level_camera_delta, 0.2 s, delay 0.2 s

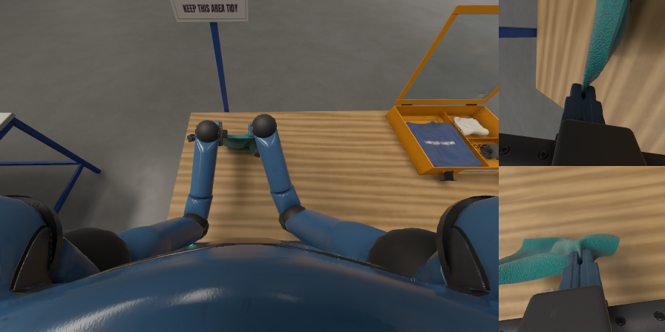R 44 561 494, 0 80 60, 100 -1 2, 4. L -134 584 498, -1 79 61, 1 61 -79, 4. Base. Head 0 60. Camera 788, 0 87 50, 100 0 0

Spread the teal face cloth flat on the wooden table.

R501535458494500497498 L500533462495499499496 B500500500 E500499
